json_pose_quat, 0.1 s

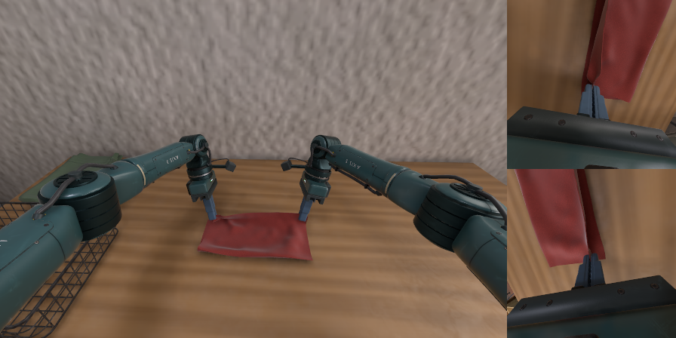R 573 -142 836, -24 21 -95, 97 -5 -25, 2. L 580 122 832, -27 -18 -94, -96 4 27, 2. Base. Head 0 34. Camera 118 0 1312, 83 0 -56, 0 -100 0
{"right": {"position": [0.573, -0.142, 0.836], "rotation": [0.161, -0.723, -0.672, 0.016], "gripper": 0.002}, "left": {"position": [0.580, 0.122, 0.832], "rotation": [0.163, 0.693, -0.701, -0.030], "gripper": 0.002}, "base": [0.000, 0.000, 0.000], "head": [0.002, 0.600]}

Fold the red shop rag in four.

{"right": {"position": [0.573, -0.142, 0.837], "gripper": 0.000}, "left": {"rotation": [0.163, 0.694, -0.701, -0.030]}}
